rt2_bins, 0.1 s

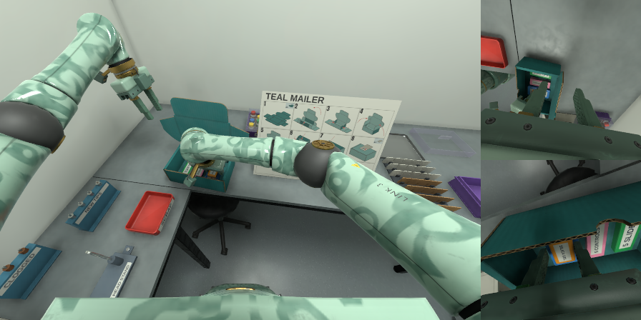R 504 98 31, 31 -8 -95, 24 97 0, 43. L 619 292 211, -5 -23 -97, 97 -22 0, 44. Base. Head 0 50. Camera 136 0 530, 64 0 -77, 0 -100 0

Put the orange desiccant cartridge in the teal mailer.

0 128 128 137 128 128 128 138 128 128 128 128 128 128 152 128 128 128 128 128
